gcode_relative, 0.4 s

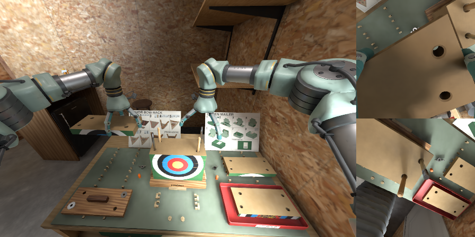R 571 -93 392, 0 -2 -100, 0 -100 2, 142, tips 0 -101 134, 87 50 134, -87 50 135. L 570 279 392, 0 0 -100, 0 -100 0, 132, tips 0 74 148, 64 -35 148, -65 -36 147. Base. Camera 118 5 714, 85 3 -53, 4 -100 0

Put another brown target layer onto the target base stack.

T1 G91 G1 X1.5 Y-97.4 Z-5.7
T2 G91 G1 X0.8 Y-95.0 Z5.3 A0.0 B0.0 C0.0 S116.7
T2 M100 (thumb) 0.0 2.1 0.6
T2 M100 (index) -1.0 -1.9 0.0
T2 M100 (middle) 1.0 -0.9 0.0
